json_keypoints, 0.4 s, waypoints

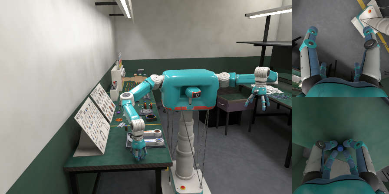R 541 -415 812, 0 1 -100, 27 96 1, 25, tips 0 -19 123, 19 0 123, 0 19 123, -19 0 123. L 394 360 1071, 0 0 -100, 0 -100 0, 126, tips 0 73 123, 73 0 123, 0 -73 123, -73 0 123. Base. Camera 1579 -392 1516, -96 3 -30, 3 100 -2
{"right": {"points": [540.5, -415.7, 932.3, 535.0, -436.6, 812.1, 547.0, -393.3, 812.4], "thumb": [0.0, -19.4, 123.0], "index": [19.0, 0.0, 123.0], "middle": [0.0, 19.0, 123.1], "ring": [-19.0, 0.0, 123.1]}, "left": {"points": [393.7, 359.8, 1191.0, 393.6, 286.8, 1071.1, 393.5, 432.9, 1071.0], "thumb": [0.0, 72.7, 123.1], "index": [72.8, 0.0, 123.1], "middle": [0.0, -72.8, 123.1], "ring": [-72.8, 0.0, 123.1]}, "base": [0.0, 0.0, 0.000]}

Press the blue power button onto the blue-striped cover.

{"right": {"points": [540.3, -416.2, 932.8, 536.0, -432.0, 812.7, 545.3, -398.3, 813.0], "thumb": [0.0, -14.4, 123.0], "index": [13.7, 0.0, 123.0], "middle": [0.0, 14.0, 123.1], "ring": [-14.0, 0.0, 123.0]}, "left": {"points": [394.1, 359.5, 1191.0, 394.0, 286.5, 1071.0, 393.8, 432.6, 1071.1]}, "base": [0.1, 0.0, 0.000]}
